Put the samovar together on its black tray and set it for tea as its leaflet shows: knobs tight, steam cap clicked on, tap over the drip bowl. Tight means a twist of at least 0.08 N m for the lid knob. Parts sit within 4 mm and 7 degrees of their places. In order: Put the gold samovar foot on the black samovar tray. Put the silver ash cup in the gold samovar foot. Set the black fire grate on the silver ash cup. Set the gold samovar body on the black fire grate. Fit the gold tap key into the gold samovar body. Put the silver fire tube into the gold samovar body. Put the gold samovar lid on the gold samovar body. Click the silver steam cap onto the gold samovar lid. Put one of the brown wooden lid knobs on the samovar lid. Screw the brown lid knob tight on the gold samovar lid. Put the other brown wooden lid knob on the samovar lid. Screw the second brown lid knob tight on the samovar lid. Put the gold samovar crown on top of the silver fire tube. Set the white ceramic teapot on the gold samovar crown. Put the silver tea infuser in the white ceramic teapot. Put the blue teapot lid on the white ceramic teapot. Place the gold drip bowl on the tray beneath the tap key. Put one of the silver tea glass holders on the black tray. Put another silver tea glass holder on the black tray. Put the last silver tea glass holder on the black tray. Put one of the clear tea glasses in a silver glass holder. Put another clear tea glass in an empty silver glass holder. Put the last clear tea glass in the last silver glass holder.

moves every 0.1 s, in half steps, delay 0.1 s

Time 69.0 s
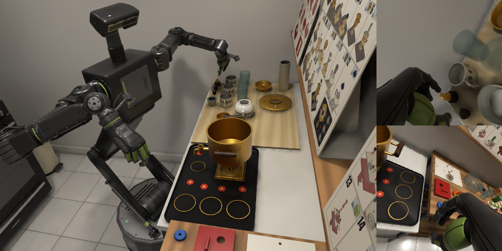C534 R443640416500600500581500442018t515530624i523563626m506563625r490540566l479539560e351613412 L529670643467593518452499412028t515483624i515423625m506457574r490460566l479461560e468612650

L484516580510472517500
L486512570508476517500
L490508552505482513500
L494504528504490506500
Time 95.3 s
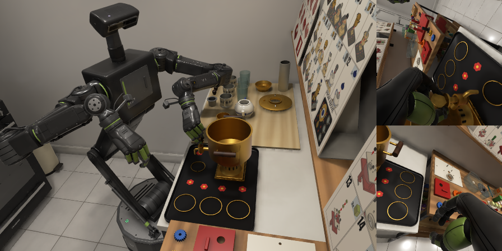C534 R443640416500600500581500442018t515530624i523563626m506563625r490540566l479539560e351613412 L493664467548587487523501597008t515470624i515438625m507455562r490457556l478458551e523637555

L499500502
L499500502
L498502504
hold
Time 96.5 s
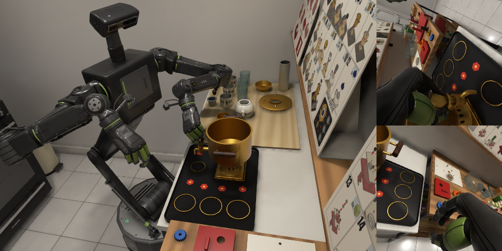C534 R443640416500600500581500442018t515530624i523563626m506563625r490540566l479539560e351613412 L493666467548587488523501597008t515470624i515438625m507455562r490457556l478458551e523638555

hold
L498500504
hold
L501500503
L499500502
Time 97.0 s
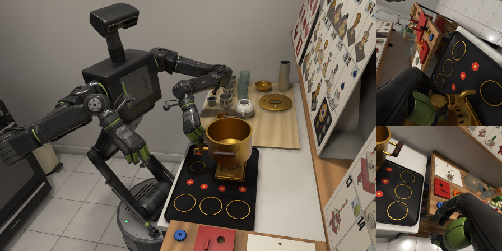C534 R443640416500600500581500442018t515530624i523563626m506563625r490540566l479539560e351613412 L493667467548587488523501597008t515470624i515438625m507455562r490457556l478458551e523638555

L499502502
hold
L498500504
L498500504
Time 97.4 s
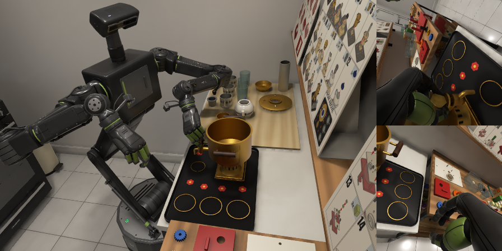C534 R443640416500600500581500442018t515530624i523563626m506563625r490540566l479539560e351613412 L493667467548587488523501597008t515470624i515438625m507455562r490457556l478458551e523638555

hold
L501500503
L501502503
hold
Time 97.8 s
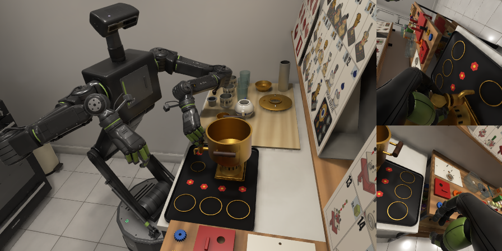C534 R443640416500600500581500442018t515530624i523563626m506563625r490540566l479539560e351613412 L493668467548587488523501597008t515470624i515438625m507455562r490457556l478458551e523639556

L499500502
L499500502
L499502502
hold
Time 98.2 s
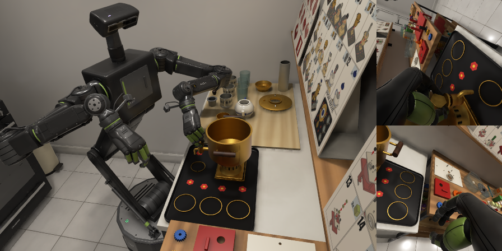C534 R443640416500600500581500442018t515530624i523563626m506563625r490540566l479539560e351613412 L493668467548587488523501597008t515470624i515438625m507455562r490457556l478458551e523639556

L500500504
L500500504
L499502502
L499502502
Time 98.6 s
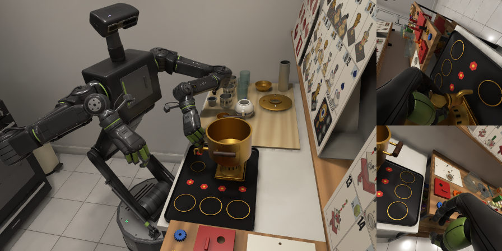C534 R443640416500600500581500442018t515530624i523563626m506563625r490540566l479539560e351613412 L493669467548587488523501597008t515470624i515438625m507455562r490457556l478458551e523640556

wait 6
L499498502
hold
hold
hold
hold
Lt502490498i502511497
Lt501495499i501505499
Lt500501500i500499500
Lt500503500i500498500
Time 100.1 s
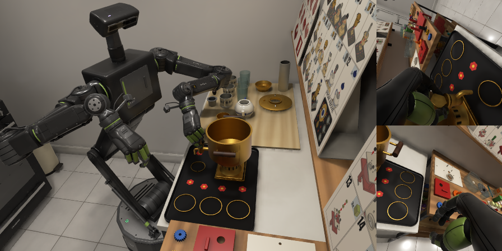C534 R443640416500600500581500442018t515530624i523563626m506563625r490540566l479539560e351613412 L493669467548587488523501597009t515471624i516437625m507455562r490457556l478458551e523639556

Lt500504500i500496500
Lt500508500i499491500m500500502r500501502l500501501
Li499491500m500502507r500502506l501502506
Lm500502508r500501504l500501504
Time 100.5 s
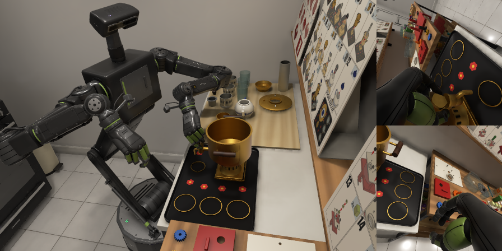C534 R443640416500600500581500442018t515530624i523563626m506563625r490540566l479539560e351613412 L493669467548587488523501597019t515477624i515431625m507456564r490458557l478459551e523640556

Li500498500m500501507r500503504l500501503
Lm500499505r500502504l500500502
Lr500501505
Ll501500502
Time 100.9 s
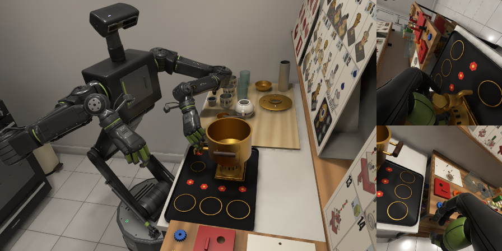C534 R443640416500600500581500442018t515530624i523563626m506563625r490540566l479539560e351612412 L493669467548587488523501597023t515480624i515427625m507457573r490460564l478460557e523640556

Lm500500502l501500502
hold
Ll500500502
Lm499499501
L501486503
L501466503
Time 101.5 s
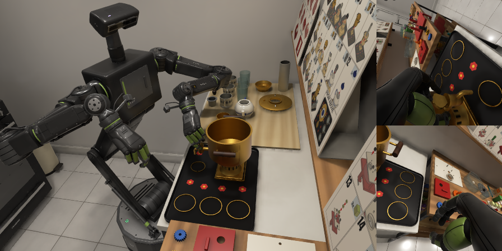C534 R443640416500600500581500442018t515530624i523563626m506563625r490540566l479539560e351613412 L493669467548587488523501597023t515480624i515427625m506456574r490460566l478460560e523639555

L498454504
L498452504
L498464504
hold
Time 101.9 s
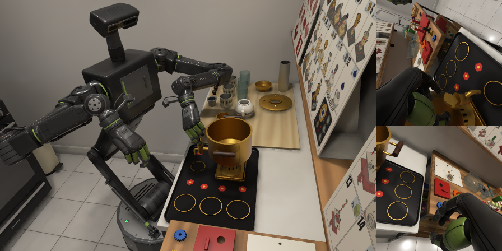C534 R443640416500600500581500442018t515530624i523563626m506563625r490540566l479539560e351613412 L493661467548587488523501597024t515480624i515427625m506456575r490460566l478460560e523635554

L501496503
hold
hold
Lt500502501i500497501m500500501
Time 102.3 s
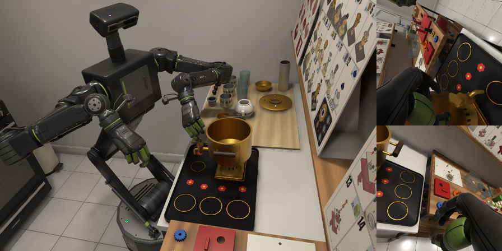C534 R443640416500600500581500442018t515530624i523563626m506563625r490540566l479539560e351613412 L493659467548587488523501597024t515480624i515427625m506456575r490460566l478460560e524634554

Lt500510502i501489502m500499515
Lt500521501i502479501m499482537
Lt501527499i504476499m498451547
Lt501522497i507480497m499442533
Li507489498m502462512
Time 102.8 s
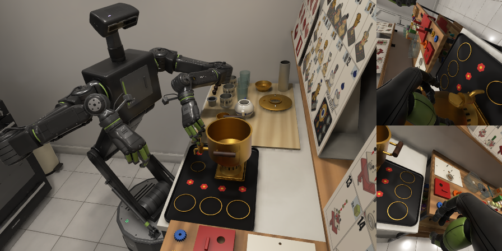C534 R443640416500600500581500442018t515530624i523563626m506563625r490540566l479539560e351612412 L493659467548587488523501597076t515505625i518401626m504425622r490460566l478460560e524634554

Li504496499m502480500
hold
hold
hold
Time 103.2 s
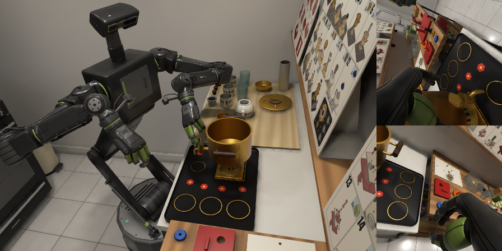C534 R443640416500600500581500442018t515530624i523563626m506563625r490540566l479539560e351613412 L493659467548587488523501597096t515512623i524394624m506395625r490460566l478460560e524634554

hold
L499472502499492502500t500494501i500503501m500504500
L501440503500482504500t500490501i500512501m500512500
L505412504501474507500t500490501m500512500
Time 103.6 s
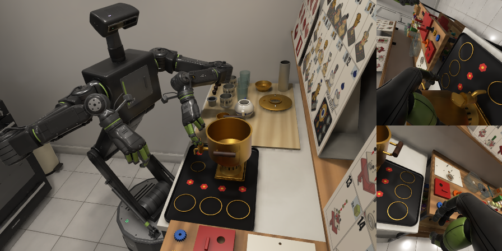C534 R443640416500600500581500442018t515530624i523563626m506563625r490540566l479539560e351613412 L493653468547588491517501598092t516506624i523400626m506399625r490460566l478460560e524631551

L510400511502468510500t499492501i500510500m500511500
L527406534501466512500t499494500i500503499m500505500
L545428557500466511500t500496500i500501500m500501500e513458530
L563458576500464511500t500491500i500502500m500503500r500500498l501500499e520472564
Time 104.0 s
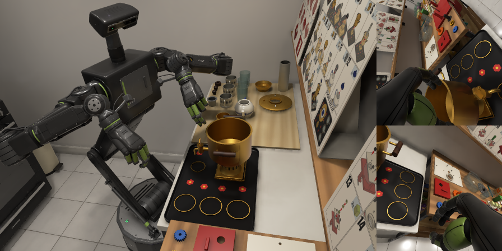C534 R443641415500600500581500442018t515530624i523563626m506563625r490540566l479539560e351613412 L498635474541591502493501600074t515497624i523409625m506409625r490460566l478460560e525620550

L569486586499464513500t500499500i500501500m500501500r500499500l501500500e522476593
L570500588497466512500t500501500r500500501e514488601
L568506587498466510500r500500501e508502600
L568508587498466510500e500512594
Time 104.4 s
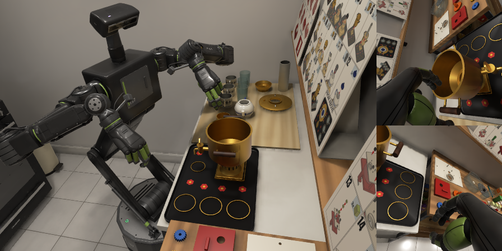C534 R443640416500600500581500442018t515530624i523563626m506563625r490540566l479539560e351612412 L513634493531595509467501595071t515496624i523410625m506410625r490460566l479460560e528618571

L569510586498466510500e495514596
L568510587496466509500
L570504588494466508500
L569508590493466510500
